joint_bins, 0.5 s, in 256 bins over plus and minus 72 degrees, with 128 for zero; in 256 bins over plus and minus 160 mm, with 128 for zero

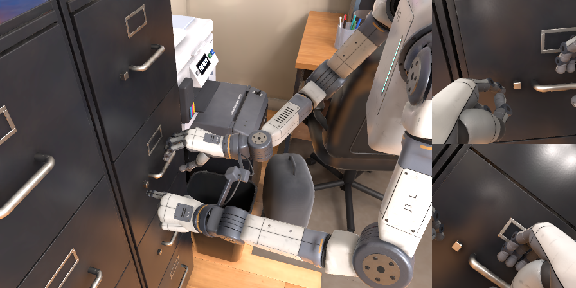R joints 26 11 -72 74 118 52 -77, 518 37 159, 69 10 -72, 71 9 70, 36, tips 15 22 124, 21 72 125, 4 72 125, -12 73 122, -27 75 109. L joints -2 20 -15 84 45 -12 11, 488 139 112, 40 -52 -75, -91 -23 -33, 0, tips 33 -78 95, 29 -110 121, 5 -41 64, -10 -38 59, -22 -37 54. Torso joints 656. Camera 228 624 762, 23 -73 -64, -96 -29 -1

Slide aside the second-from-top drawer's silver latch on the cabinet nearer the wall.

131 126 128 118 125 123 136 70 128 132 128 128 125 129 128 124 128 128 124 128 128 124 128 132 130 124 123 132 130 128 0 128 128 128 128 128 128 128 128 128 128 128 128 128 128 128 128
